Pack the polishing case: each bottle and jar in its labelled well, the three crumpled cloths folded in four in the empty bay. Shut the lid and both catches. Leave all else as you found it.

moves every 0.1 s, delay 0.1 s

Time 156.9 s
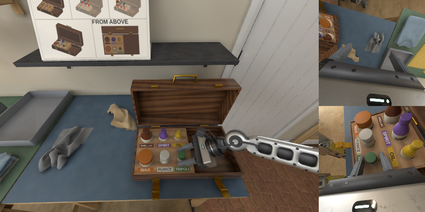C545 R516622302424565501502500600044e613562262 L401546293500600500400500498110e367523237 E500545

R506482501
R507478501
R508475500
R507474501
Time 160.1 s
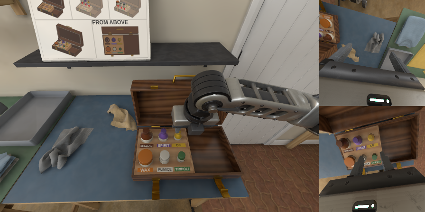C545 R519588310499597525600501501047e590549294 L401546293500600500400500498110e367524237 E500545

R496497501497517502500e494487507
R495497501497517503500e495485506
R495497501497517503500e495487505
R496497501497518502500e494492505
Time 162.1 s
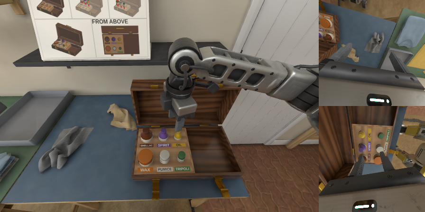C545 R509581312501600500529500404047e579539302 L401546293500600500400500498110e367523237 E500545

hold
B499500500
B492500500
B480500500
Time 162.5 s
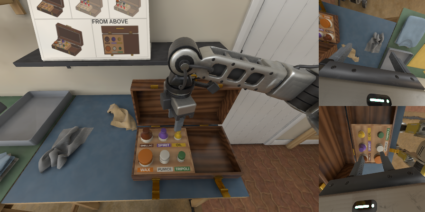C545 R509581312500600500526500403047e579539302 L401546293500600500400500498110e367523237 E500545

B467500500
B455500500
B447500500
B441500500
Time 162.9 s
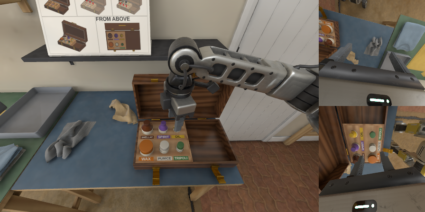C545 R509581312500600499526499404047e579539302 L401546293500600500400500498110e367523237 E500545

B439500501
B441500501
B447500500
B455500500
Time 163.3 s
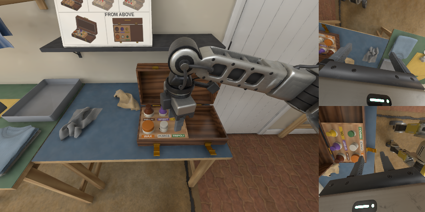C545 R509581313500600500526500404047e579539302 L401546293500600500400500498110e367523238 E500545

B465500500
B478500500
B492500500
B500500504
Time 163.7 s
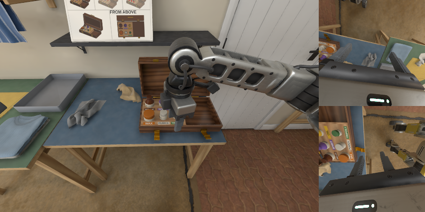C545 R509580313500600500526500404047e579539303 L401546293500600501400500498110e367523238 E500545

B501500512
B500500522
B500500530
B500500538
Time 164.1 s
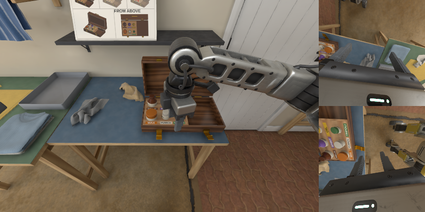C545 R509581312500600500526500404047e579539302 L401546293500600500400500498110e367523237 E500545

B499500546
B499500553
R499500499 B500500559
B500500565
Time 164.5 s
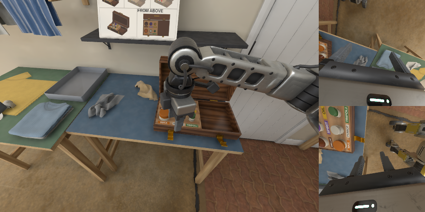C545 R509581312500600500526500404047e579539302 L401546293500600500400500498110e367523237 E500545

B500500570
B500500574
B500500577
B500500579
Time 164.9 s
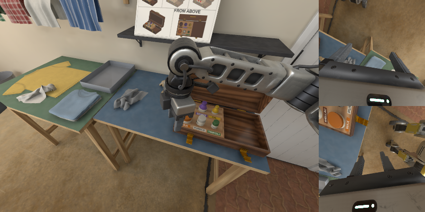C545 R509581312500600500526500404047e579539302 L401546293500600500400500498110e367523237 E500545

B500500581
B500500581
B500500580
B500500579
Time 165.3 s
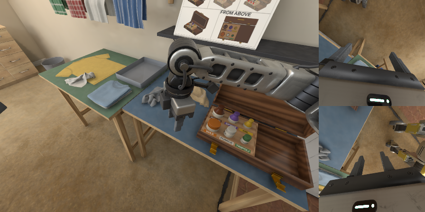C545 R509581312500600500526500404047e579539302 L401546293500600500400500498110e367523237 E500545

B500500576
B500500573
B500500568
B500500563
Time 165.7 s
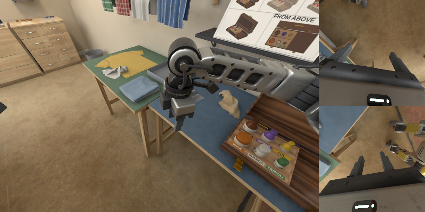C545 R509581312500600500526500404047e579539302 L401546293500600500400500498110e367523237 E500545

L500500500 B500500557
B500500550
B500500543
B500500535
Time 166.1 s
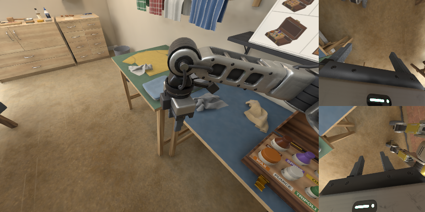C545 R509581312500600500526500404047e579539302 L401546293500600500400500498110e368523237 E500545

B500500527
B500500519
R501500500 B500500510
B504500503
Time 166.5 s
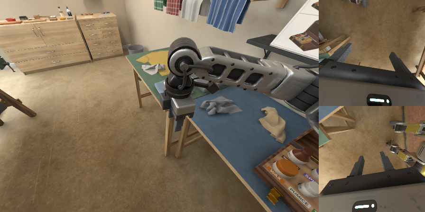C545 R509581312500600500526500404047e579539302 L401546293500600500400500498110e367523237 E500545

B514500499
B529500499
B542500500
B552500501
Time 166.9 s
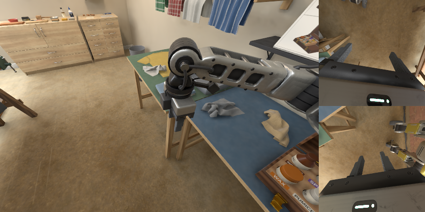C545 R509581313500600500526500404047e579539303 L401546293500600501400500498110e367523238 E500545

B558500501
B558500501
B554500500
B546500500
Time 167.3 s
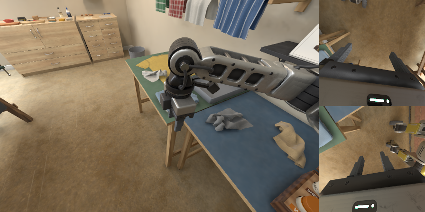C545 R509581312500600500526500404047e579539302 L401546293500600500400500498110e367523237 E500545

B534500500
B519500500
B506500499
B501500494
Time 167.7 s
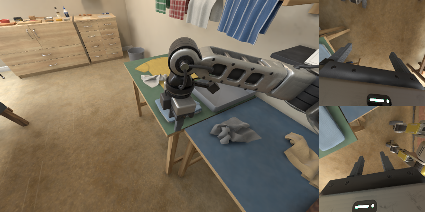C545 R509581312500600499526499404047e579539301 L401546293500600500400500498110e367523237 E500545

B503500485
B507500475
R501501502 L501500503 B511500467
R501500500 L501500501 B513500459
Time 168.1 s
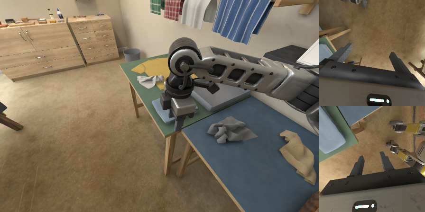C545 R509581312500600500526500404047e579539302 L401546293500600500400500498110e368523238 E500545

B515499451
R501500500 B517499444
L501500501 B519499438
B521499433
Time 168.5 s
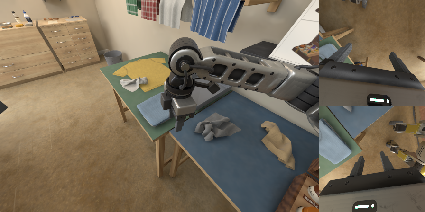C545 R509581312500600500526500404047e580539302 L401546293500600500400500498110e368523238 E500545

B522499429
B523498425
L501500500500501500500 B524498422
B524498420
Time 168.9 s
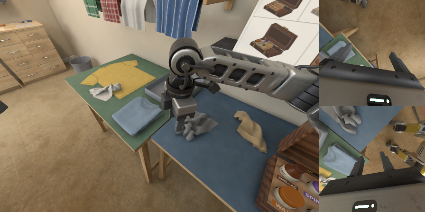C545 R510581312500600500526500404047e580539302 L401546293500600500400500498110e368523238 E500545

B524498419
L500499500 B524498420
B524498421
L500500500 B523499423
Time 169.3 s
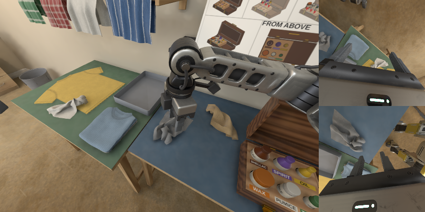C545 R509581312500600500526500404047e580539302 L401546293500600500400500499110e368522238 E500545

B522499427
B521499431
B520499436
B518499442
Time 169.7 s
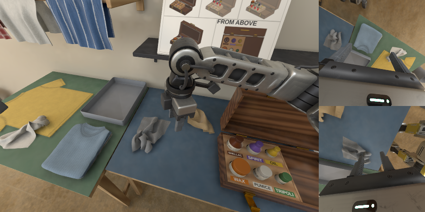C545 R509581312500600500526500404047e580539302 L401546293500600500400500499110e368522238 E500545

B515499449
B513499457
B511500464
L499500499 B508500472
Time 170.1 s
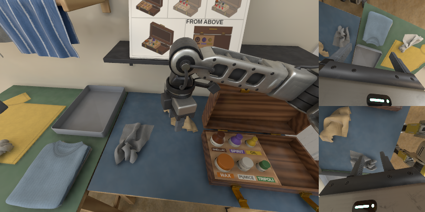C545 R509581312500600500526500404047e580539302 L401546293500600500400500499110e367522238 E500545

R499500500 B506500481
B503500491
R499500500 L499500499500499500500
L499500499
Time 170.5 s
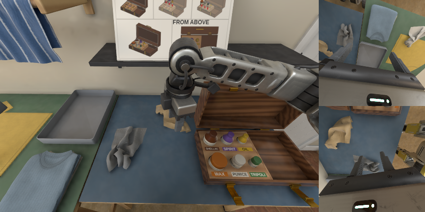C545 R509581312500600500526500404047e579539302 L401546293500600500400500499110e367523237 E500545

hold
hold
hold
R500502500 L500502500
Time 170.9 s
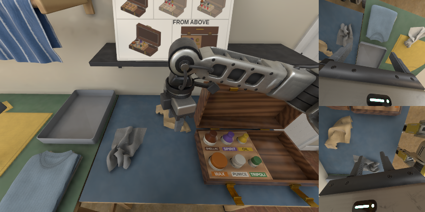C545 R509581312500600500526500404047e579539302 L401546293500600500400500498110e367523237 E500545

R500509500e500509500 L500509500e500509500
R500518500e500518500 L500518500e500518500
R500523500e500522500 L500523500e500523500
R500523500e500522500 L500523500e500523500
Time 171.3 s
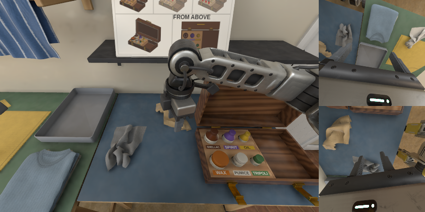C545 R509581312500600500526500404047e579538302 L401546293500600500400500498110e367522237 E500545

R500521500e500522500 L500521500e500522500
R500516500e500518500 L500516500e500517500
R500507500e501510500 L500508500
Re501502500
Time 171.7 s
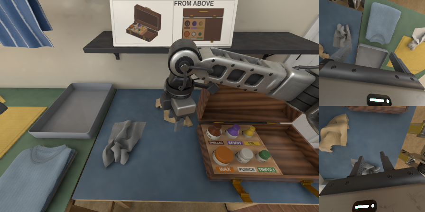C545 R509581312500600500526500404047e579539302 L401546293500600500400500498110e367523237 E500545

hold
hold
hold
E500501
E505514
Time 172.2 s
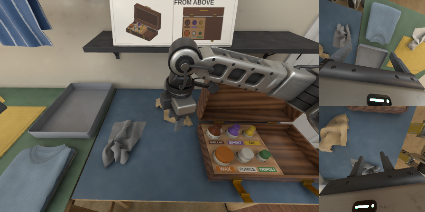C545 R509581312500600500526500404047e579539302 L401546293500600500400500498110e367523238 E500545

E514535
E520552
E519549
hold
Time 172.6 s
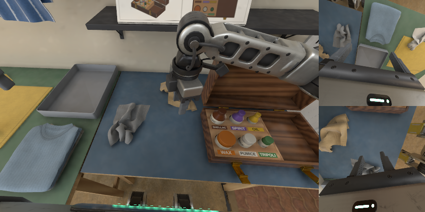C554 R514578314500600500521500402047e583537299 L404543300500600500400500503110e368520247 E503554

hold
hold
hold
hold
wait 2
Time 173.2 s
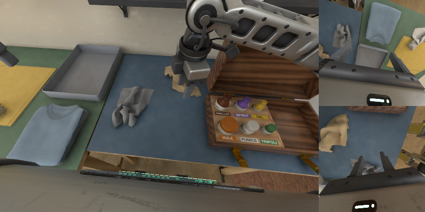C558 R516577314500600500518500402047e585535298 L406542304500600500400500506110e369519252 E505558

R499501501 L502502502500502500500
R497502502 L504505504500505500495
R495503504500501501500 L507510508500509500500
R494505506500502501500 L511514511501512499492
R492506508500502501500 L514518513501515499500e502495508
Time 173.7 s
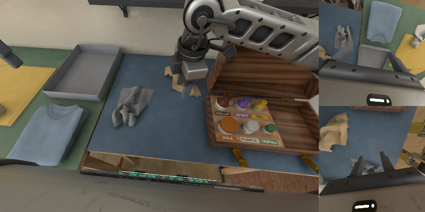C558 R515577315499600500518500402047e584536299 L408544306500600500401500514105e369518252 E505558

R491506508500502501500 L515520515501518499494e503496512
R490506508500502501500 L516521516501519499500e504495514
R490506509500502501500 L516520517502518499495
R490506509500502501500 L516520516502518499500
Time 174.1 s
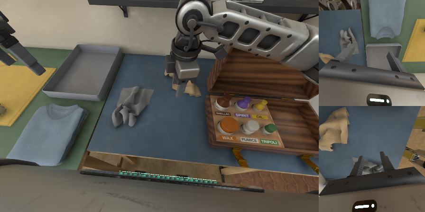C558 R511580319498600500514500401047e581537300 L415553312502600500408501539094e370515257 E505558

R491507509500502501500 L516520516502518499495
R491507508500502502500 L517521516501518499500e506495517
R491506509500502502500 L517521516501518499495
R490506509500502501500 L516521516502518499500
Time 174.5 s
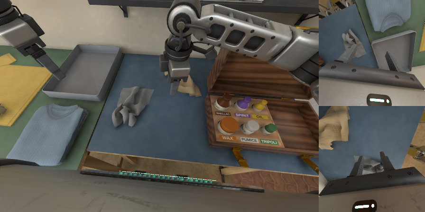C558 R507583323496600499511500401047e577538301 L422562319503600502422501563084e373512264 E505558

R490506508500502501500 L516520516502518499495
R490506508500503501500 L516520515501518499500
R491507509500503501500 L516521516501518499495
R490509510500502501500 L517522516501518499500
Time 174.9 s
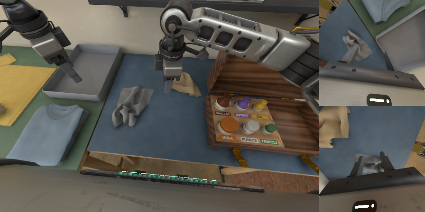C558 R502585326495600499508500400047e573540302 L429571326505600502442501582074e377510273 E505558

R488511511500502501500 L517524516501517500494
R487513513500503501500 L518526516501516500500
R486516515501504501500 L518528515501515499494e518501524
R485518516501504500500 L519530516501515499500
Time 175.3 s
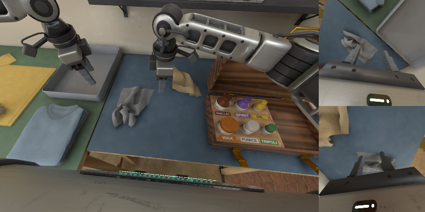C558 R497590331493600499504499400047e567542303 L437581333506600502466501594063e383510284 E505558

R485519516500504500500 L519531516501514500494
R485520517500504500500 L519531516500514500500
R486520516500504500500 L518530515500514500496
R487519513501503500500 L516529513501512500500
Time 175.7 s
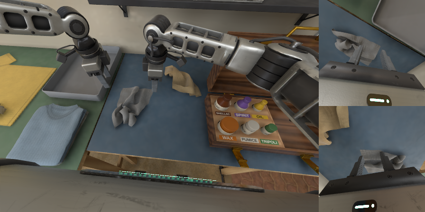C558 R491599339493600500498499400047e557544304 L445595340507600500487501599051e392513295 E505558

R489519511501502500500 L513527511501509500500
R492519507500502500500 L509523507500506500500
R495519504 L506521504500503500500e511507508
R497518502 L503519501
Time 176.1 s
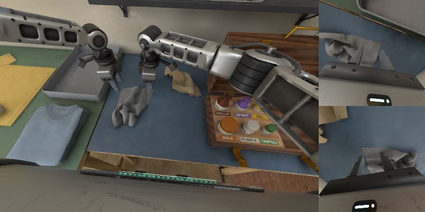C558 R486607343493600500494499400047e549547303 L451607345507600499502501600047e400520302 E505558

R498518501 L502518500
R499516500 L501516500
R499514500 L501513500
R500509500 L500510500
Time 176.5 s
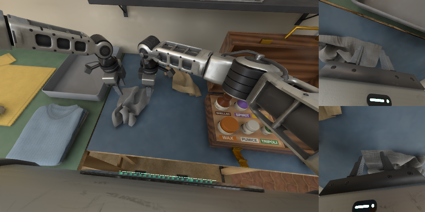C558 R485615344494600500493500400047e546550301 L452615346507600499503501600047e403523304 E505558

R500506500 L500506500
L500503500
hold
hold
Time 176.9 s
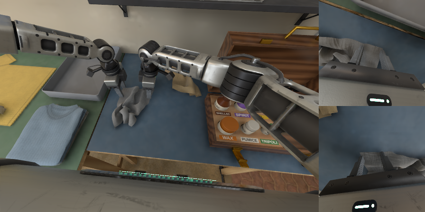C558 R485618344493600500493500400047e545552301 L452618346507600499503500600047e404525304 E505558

hold
R500501500 L500501500
R499503500 L500502500
R499505500 L500503500
R500505500 L500503500
L500503500
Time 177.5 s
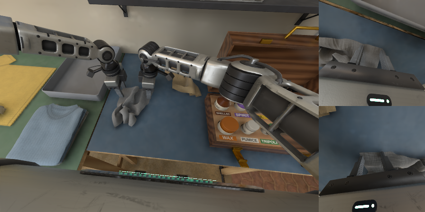C558 R485619344493600500493500400047e545552301 L452619346507600500503500600047e404525305 E505558

R500501500500500500497
R500501500500500500509
R500502500 L501501500
R500502500500500500496 L501501500500501500494
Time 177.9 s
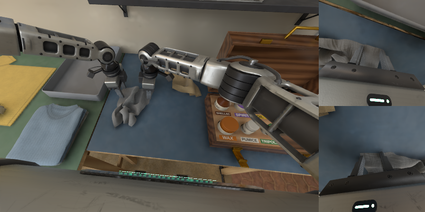C558 R485620344493600500493500400045e545552301 L452619346507600500503500600047e404526305 E505558

L500501500
R500503500 L500502500
hold
L500503500
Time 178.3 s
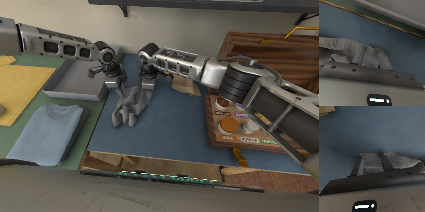C558 R485620344494600501493500400046e545553301 L452620346507600500504500600041e404526305 E505558

hold
hold
hold
R500503500500500501495 L500503500500500500494
hold
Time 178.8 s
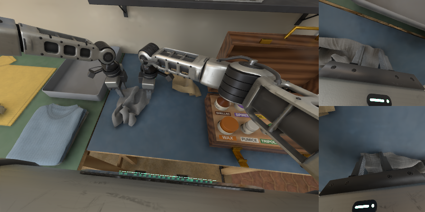C558 R484620344494600501494500400041e545553301 L452620346507600500504500600041e404526305 E505558

R500502500499500500500
R500503500
R500503500499500500495 L500503500500500499495
hold
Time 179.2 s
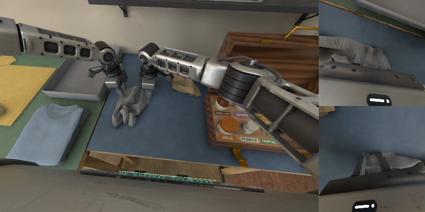C558 R484620344493600501494500400036e545553301 L452620346506600500504500600035e404526305 E505558

hold
hold
R500503499500500500495 L499503500500500500496
hold
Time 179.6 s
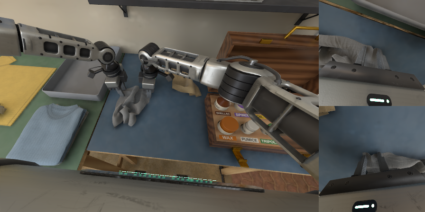C558 R484620344493600501494500400026e545553301 L452620346507600500504500600027e404526305 E505558

L499502500
hold
R500504499499500500495 L500502500500500500494
hold
R500503499 L500503500
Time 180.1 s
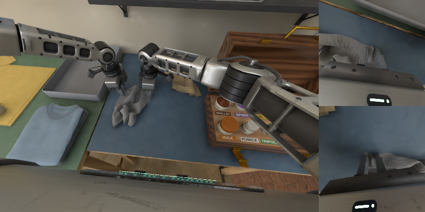C558 R484620344493600501494501400021e545553301 L452620346507600500504500600021e404526305 E505558

hold
R500503500499500500495 L499503500500500500496
hold
hold
L499502500
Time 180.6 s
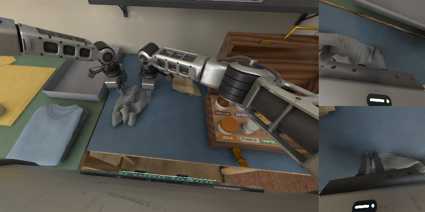C558 R484620344493600501494500400016e544553301 L452620346507600500504500600017e404526305 E505558

R500504499500501500495 L499502500500499500494
L500503500
R500503499 L500503500500500500500
hold
